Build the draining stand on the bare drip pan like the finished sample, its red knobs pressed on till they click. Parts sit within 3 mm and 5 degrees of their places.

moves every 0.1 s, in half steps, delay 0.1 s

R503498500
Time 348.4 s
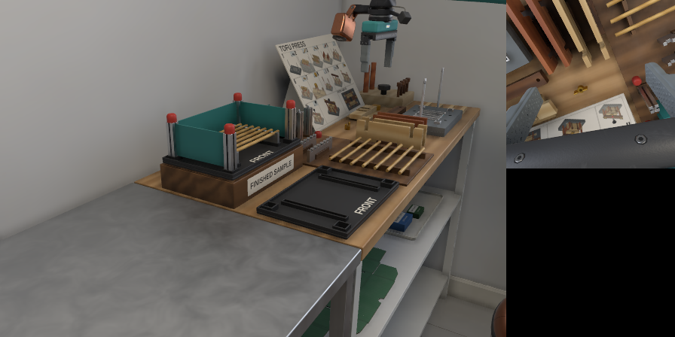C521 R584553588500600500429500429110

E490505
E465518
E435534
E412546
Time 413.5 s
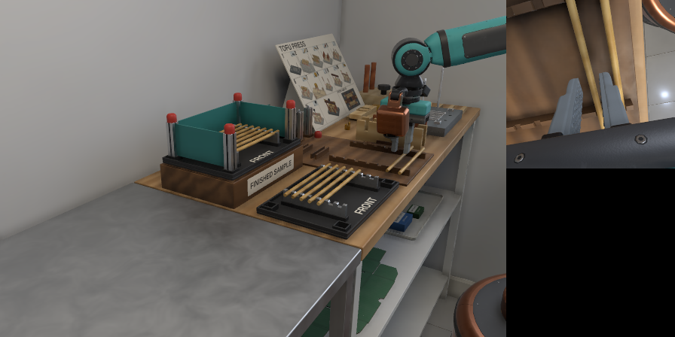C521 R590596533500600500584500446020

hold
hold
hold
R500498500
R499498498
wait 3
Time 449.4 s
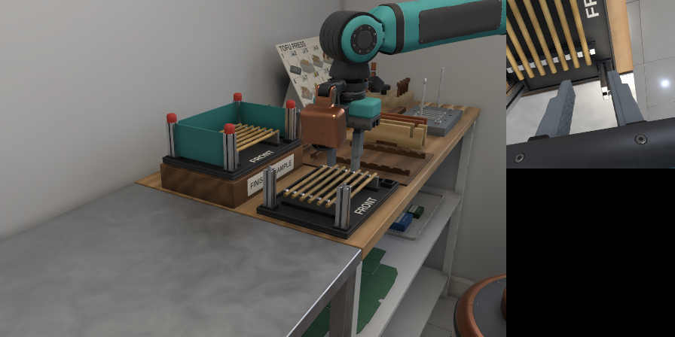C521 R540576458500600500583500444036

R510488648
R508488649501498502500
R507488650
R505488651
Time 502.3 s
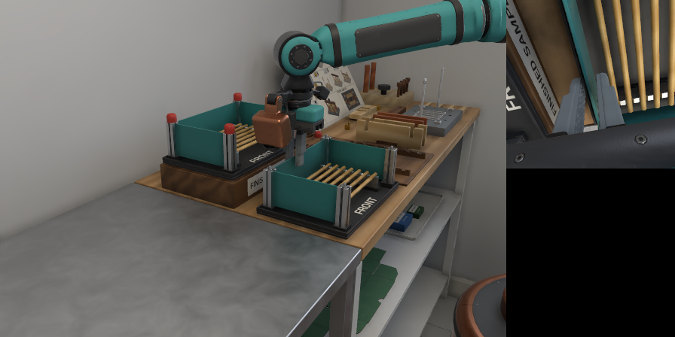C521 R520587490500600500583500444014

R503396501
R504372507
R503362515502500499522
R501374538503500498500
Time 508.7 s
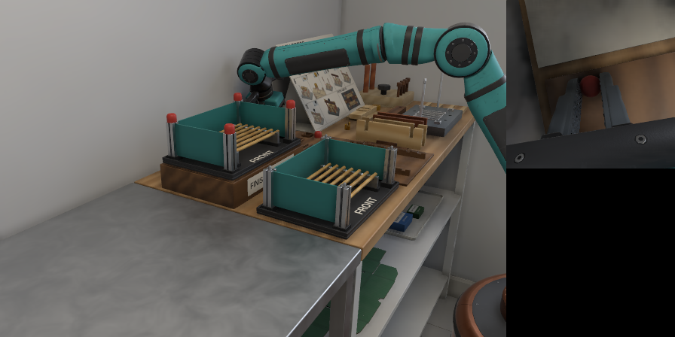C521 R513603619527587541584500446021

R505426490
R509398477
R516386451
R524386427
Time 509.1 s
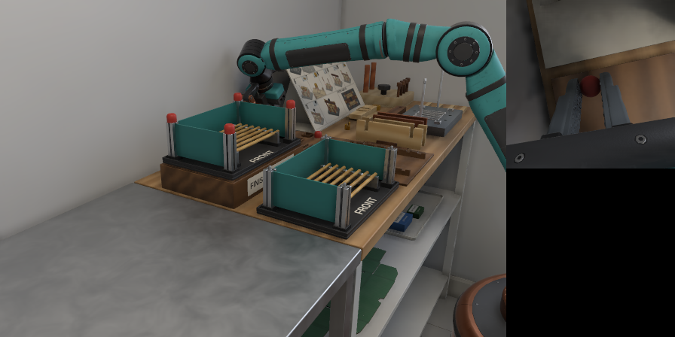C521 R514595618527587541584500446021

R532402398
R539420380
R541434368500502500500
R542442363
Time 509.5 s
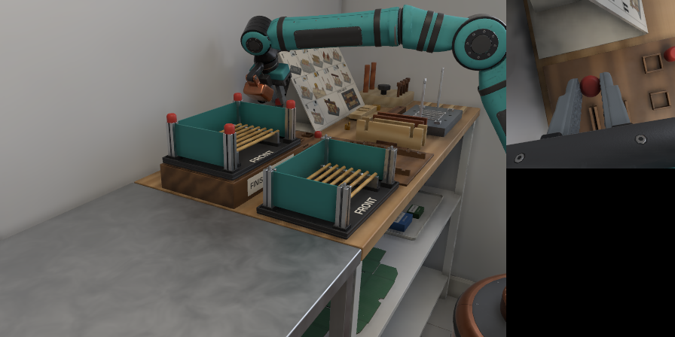C521 R517579605526587541584500446021

R542444363
R542446363
R543446362
R543448362
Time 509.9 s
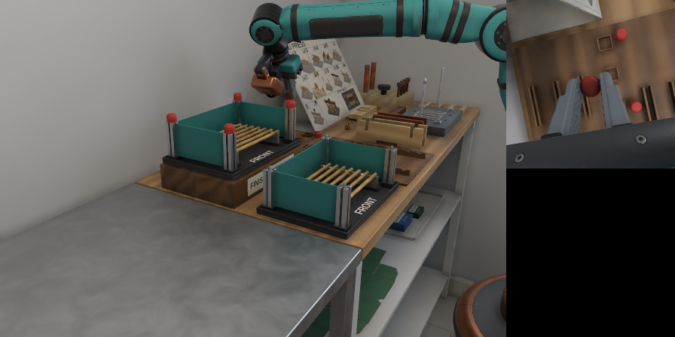C521 R524570583527587541584500445021

R543446362
R543446362498502501500
R543446362
R543446362
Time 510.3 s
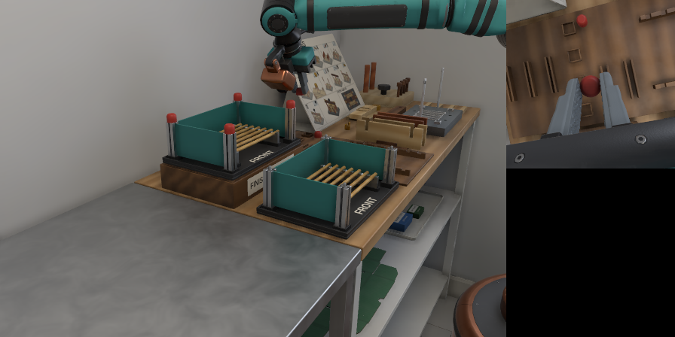C521 R530562562527587541584500445021

R543448363
R543452363
R540472372
R536498385499502498500
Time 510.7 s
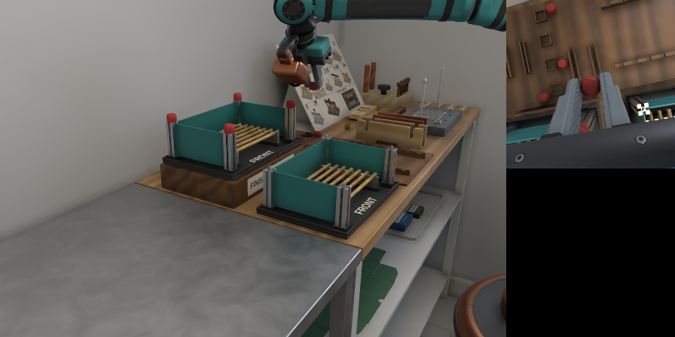C521 R536555540526587541583501445021

R528538409
R520574433
R513602462
R508610480
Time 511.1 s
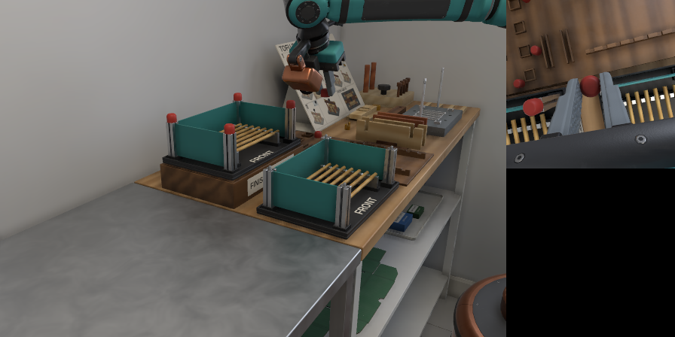C521 R540558525527587541583500444021

R506594491
R505572497
R504542499
hold
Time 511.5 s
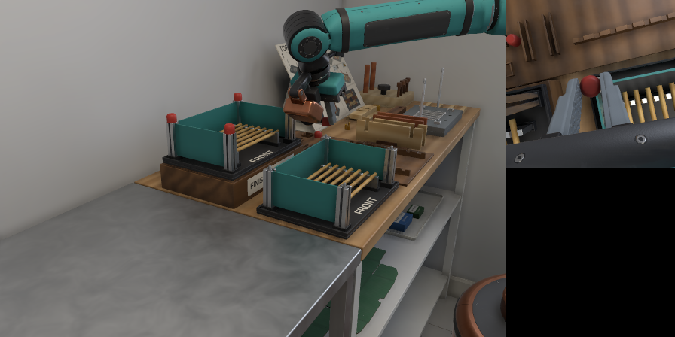C521 R541574522528587540583500444021

hold
hold
hold
R502504499
R502510499
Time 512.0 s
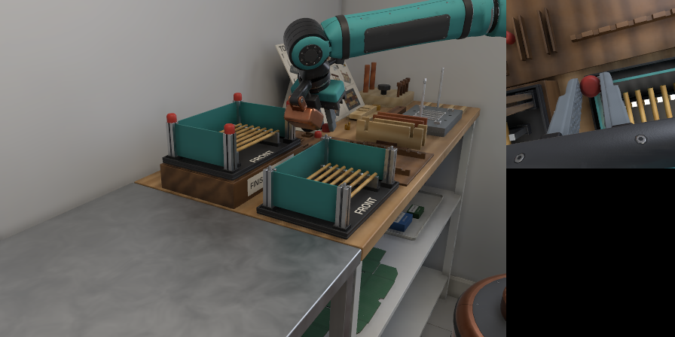C521 R541577522527587540583500444021

R503518501
R503522501
R504524502
R504522502
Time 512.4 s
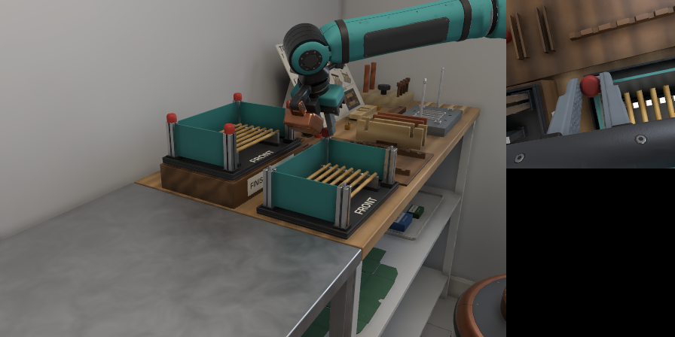C521 R541580522528587540583500444021

R504518502
hold
R504516502498500501500
hold
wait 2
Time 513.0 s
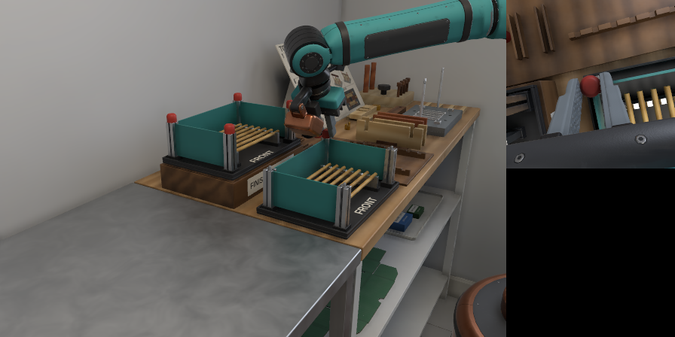C521 R541580522527587541583500444021

R503504501
R502494499
R502490499
hold
hold
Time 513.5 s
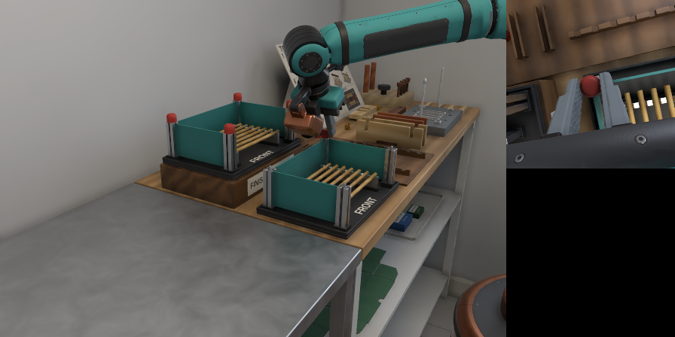C521 R541580522527587540583500444021

hold
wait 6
R502498499
R502502499
hold
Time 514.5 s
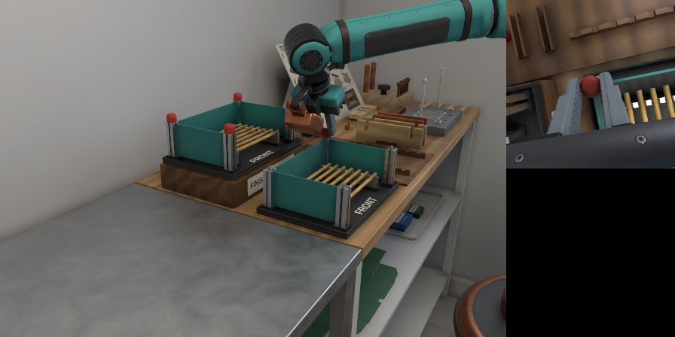C521 R541579522527588540583500444021

R503502501500500500513
hold
hold
hold
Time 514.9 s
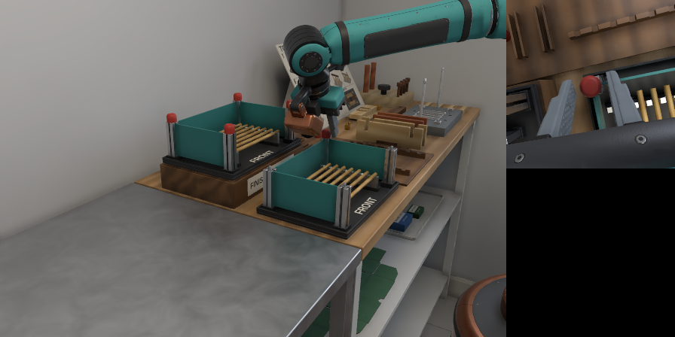C521 R541580522527587540583500444034

R503494501
R502480499
R503460501
R508436504498502501500
R517420510498506501503
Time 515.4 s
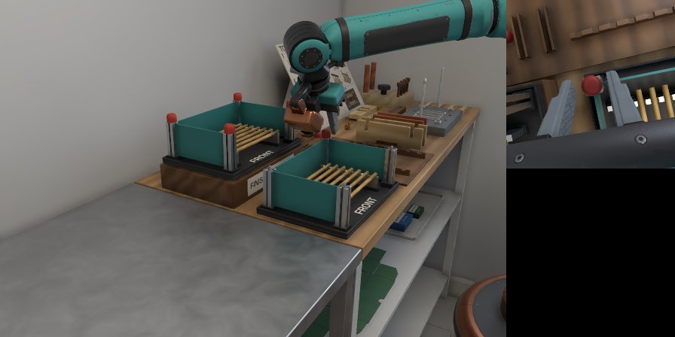C521 R541577522527588540583500444034

R531430525496514505500
R547452536495522506500
R560486556491530509500
R568512569487538510500
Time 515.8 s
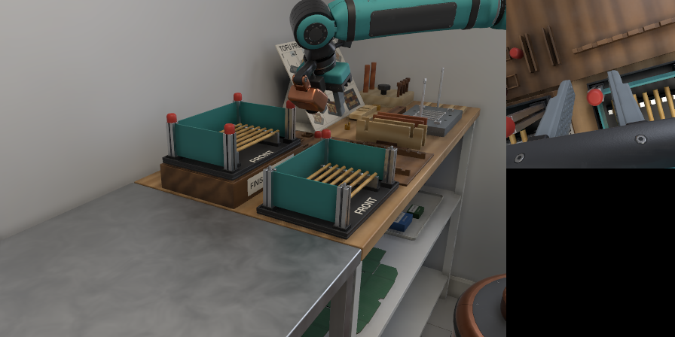C521 R546567526528589536578501438037

R563528583487544513500
R553536587488548514500
R537538591489550514500
R524540593489548517500
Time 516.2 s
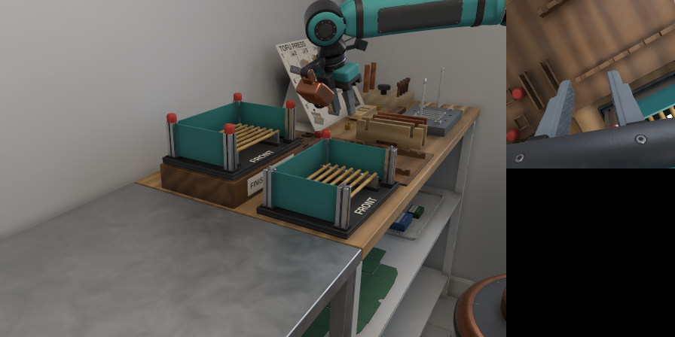C521 R555572538529593523562500421037

R510540594490548517500
R501538595491548518500
R492538598493548517500
R485538599494550517500
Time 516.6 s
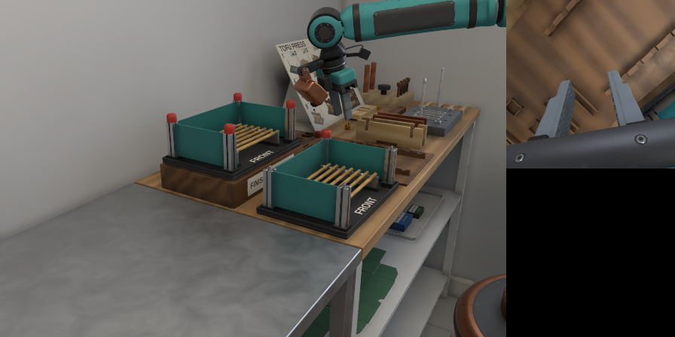C521 R556578553525596510539500408037

R481538600497550520500
R477538600498550520500
R476538601499548520500
R475538601499548520500
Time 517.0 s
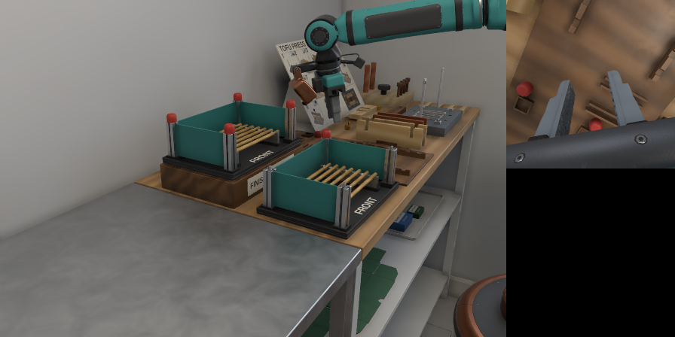C521 R553584568517599502513500401037

R476538604500548520500
R477536601501548520500
R479532595503544518500
R480530582504538516500
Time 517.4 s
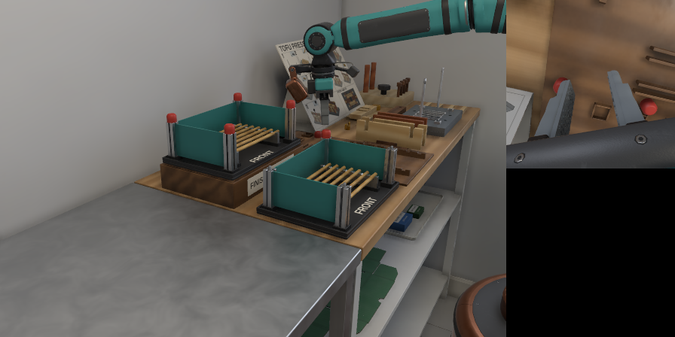C521 R548591584507600499487499401037

R486528563504528512500
R493526541504518507500
R497520521
hold
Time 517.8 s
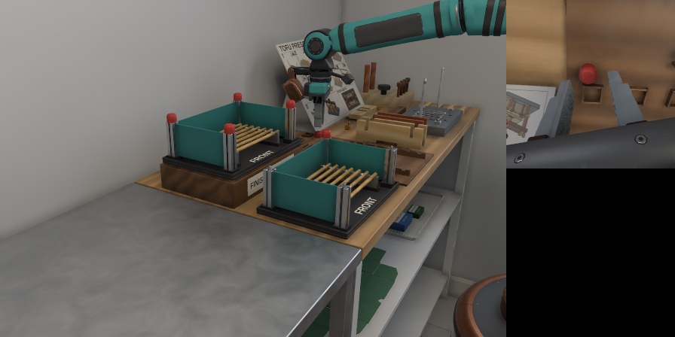C521 R546596594501600500472500404037

R501502502501502502500
hold
hold
hold
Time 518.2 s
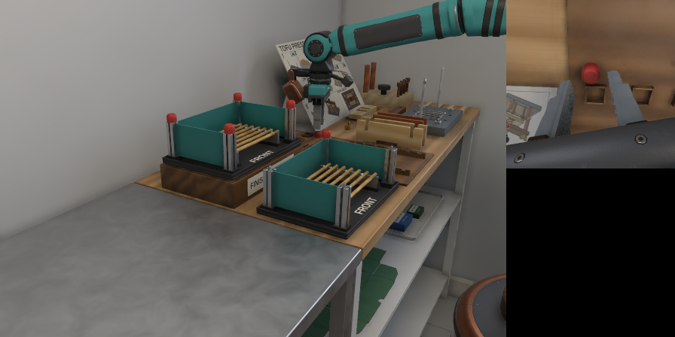C521 R546597595500600500470500404037

R502514499
R502528499
R502540499
R502540499
R502526499
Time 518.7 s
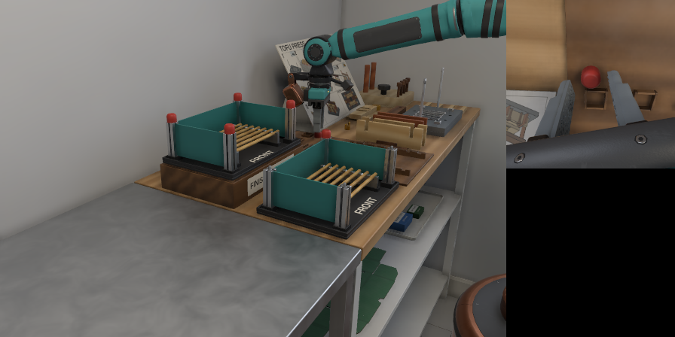C521 R546600595500600500470500404037

R504514499
hold
hold
hold
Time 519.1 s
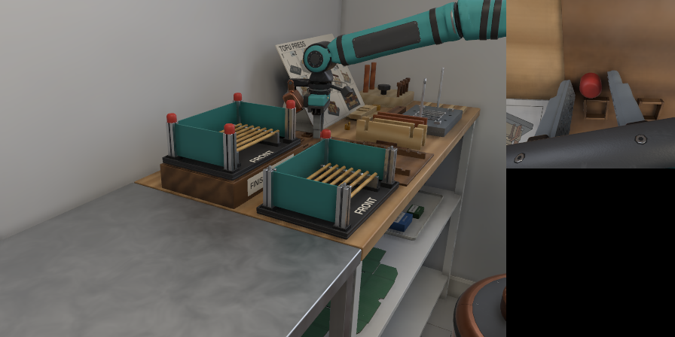C521 R546604594500600500470500404037

R503496501500500500463
hold
hold
R502498499
hold
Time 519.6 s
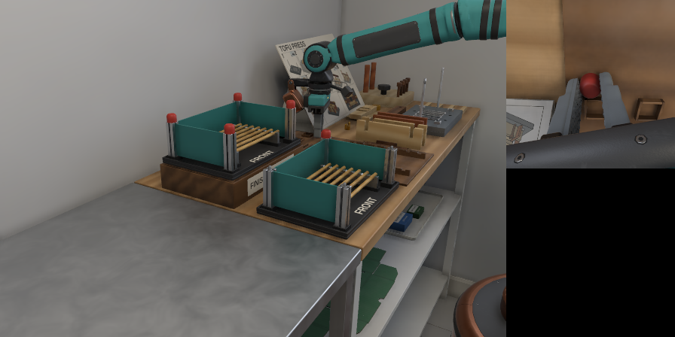C521 R546604595500600500470500404020

hold
R502490499
R502474499
R504454492
R508438479
R515434455500504500500
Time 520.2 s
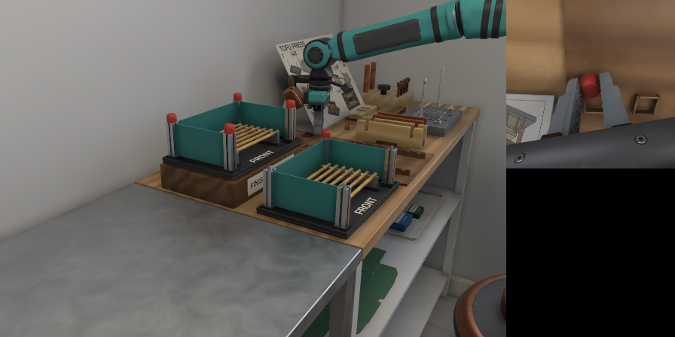C521 R546600594500600500470500404020

R523444426500506500500
R533456399500510500500
R538464378500510500500
R542468368500512500500
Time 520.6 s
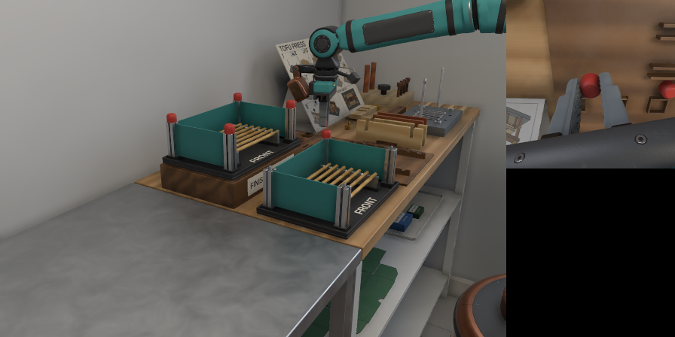C521 R549592583500600500467500406020

R543470364500512500500
R543472364498512501500
R543472363498512501500
R543470363498512501500
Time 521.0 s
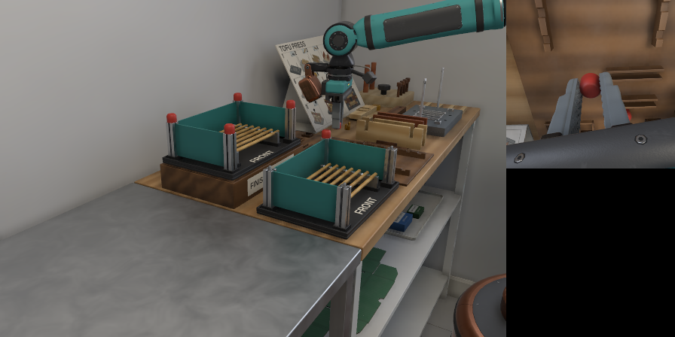C521 R555588562500600501461501408020

R544470364498512501500
R544470364500512500500
R544472362500512500500
R544472363500512500500
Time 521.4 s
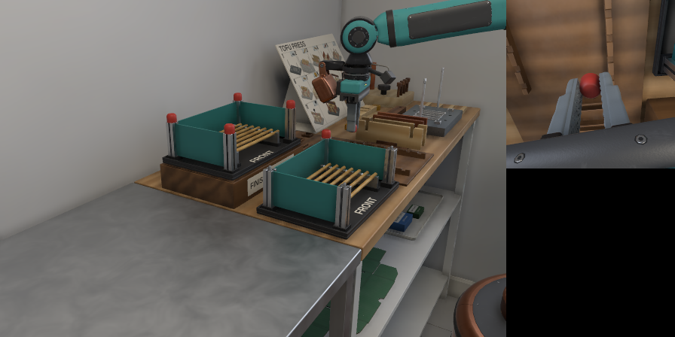C521 R562584541500600501455501411020

R545470363498514501500
R543470364497512499500
R542470365497512499500
R539474371497512499500
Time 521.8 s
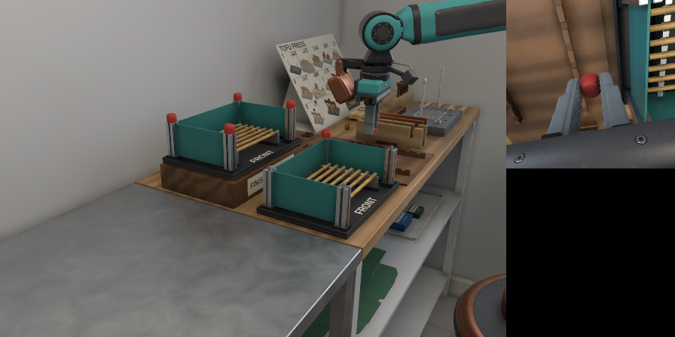C521 R568579519500600501449501414020

R536476385498510501500
R530484411498508501500
R520498439
R513506465
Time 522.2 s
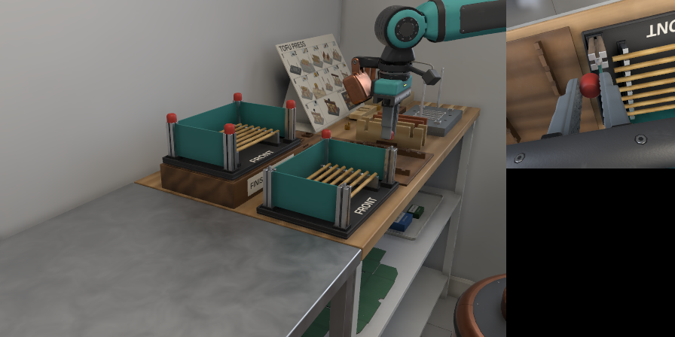C521 R573576502500600501445500417020

R506506484499502498500
hold
hold
hold
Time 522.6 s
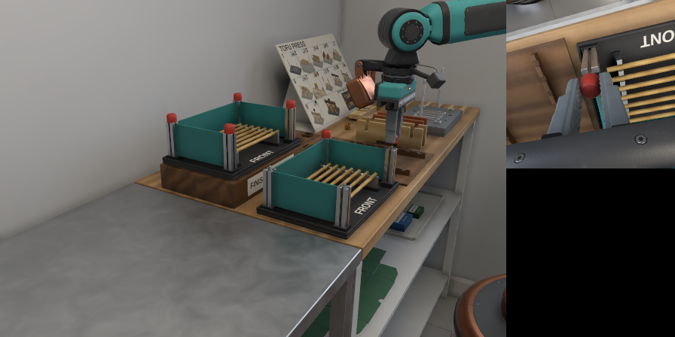C521 R574577499500600500444500417020

hold
R503504498
R503512498501500502500
R503520498
R502524499
R503526501
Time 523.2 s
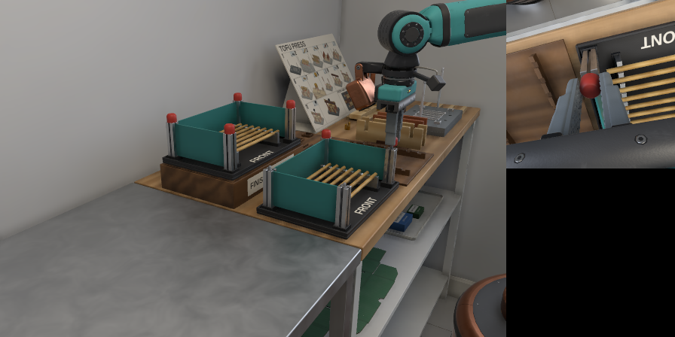C521 R574579499500600500444500417020

R503524501
R503520501
hold
hold
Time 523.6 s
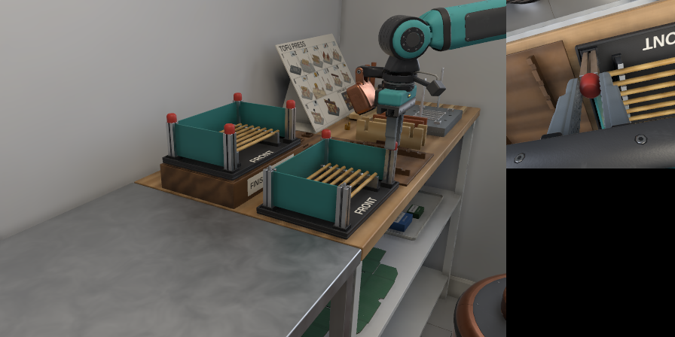C521 R574581499499600500444500417020

hold
R502504499
R502494499
R502490499
hold
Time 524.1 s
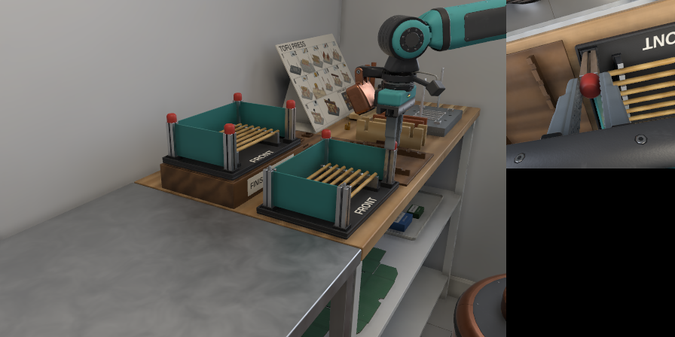C521 R574581499500600500444500417020

hold
hold
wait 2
R503500501
R503504501
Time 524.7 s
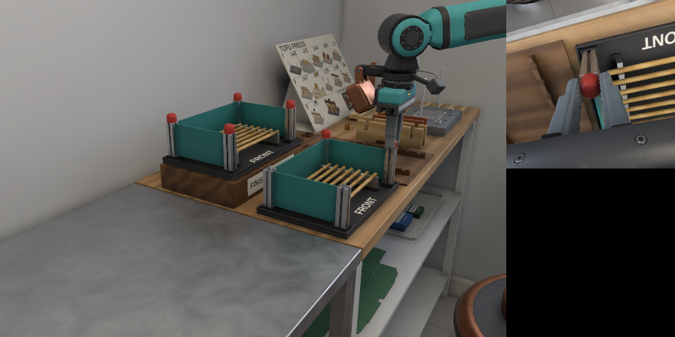C521 R574580499500600501444500417020

hold
R503502501500500500514
hold
hold
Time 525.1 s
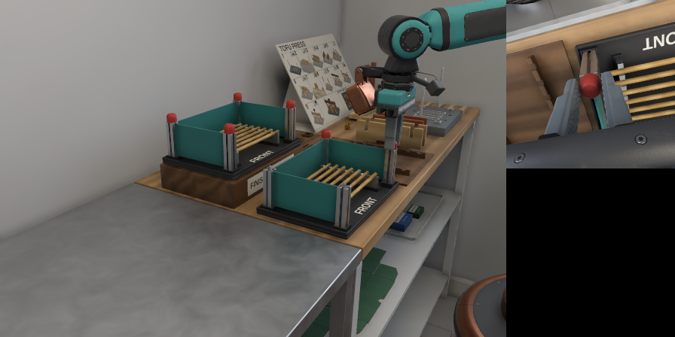C521 R574581499500600500444500417034

hold
R502494499
R503482498
R503466501
R499448506
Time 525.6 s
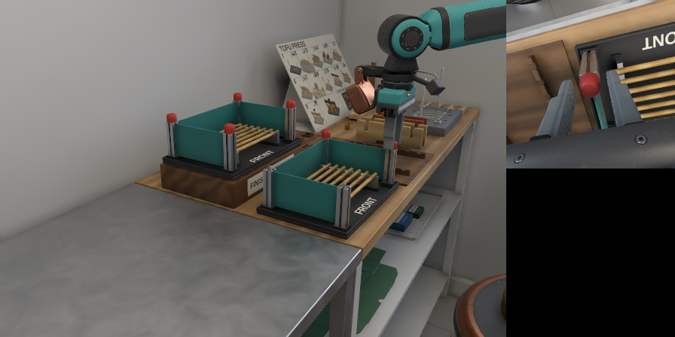C521 R574580499500600501444500417034

R492440517
R479454533
R467478554
R450504575
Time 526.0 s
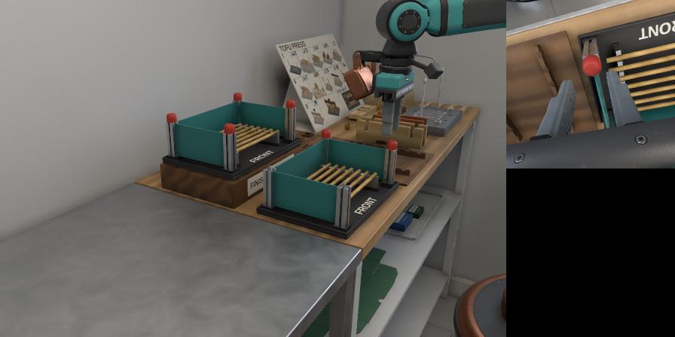C521 R572572502500600500444500417034

R437524596
R428534607
R425540614
R425540614
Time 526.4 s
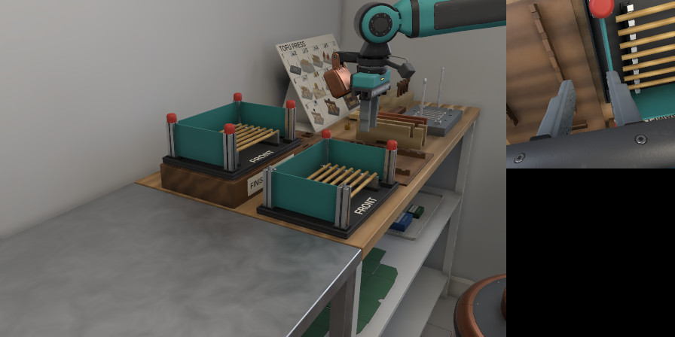C521 R562576516500600500444500417034

R425540614
R425540614
R425542614
R423542615
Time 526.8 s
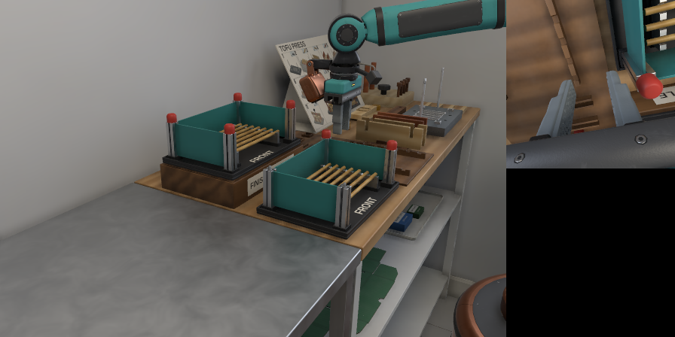C521 R550583533500600500444500417034

R423540615
R423540615
R427540613
R433536604
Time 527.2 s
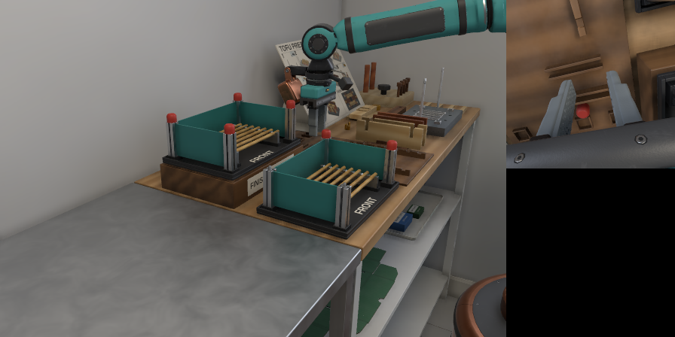C521 R538589551500600500444500417034

R441532591
R458530567
R475526541
R489518520
